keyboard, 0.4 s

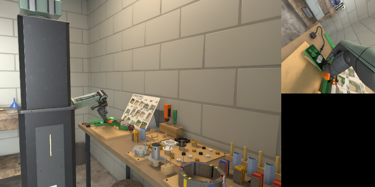R -292 358 1579, 32 91 25, -51 -6 86, 10, tips 20 36 148, 21 75 150, 8 54 76, -14 52 68. Base. Camera 431, 0 9 100, 100 -1 0

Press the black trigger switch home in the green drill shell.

> d1 f2 k2 q3 j3 x10
